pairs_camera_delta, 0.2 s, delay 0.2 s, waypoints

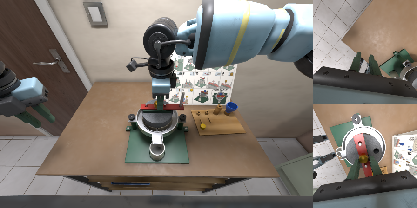R 13 -5 402, 1 68 73, 1 -73 68, 31. L -334 49 331, 0 68 73, 86 -37 36, 24. Base. Head 0 47. Camera 477, 0 -68 -73

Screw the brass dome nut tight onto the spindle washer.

R: position x=-23 y=-5 z=+6 rotation rx=-0.3 ry=+0.4 rz=-0.1 | L: position x=-1 y=+0 z=+1 | base forward=+0 left=+0 turn_left=+0.0 | head pan=-0.1 tilt=-0.2
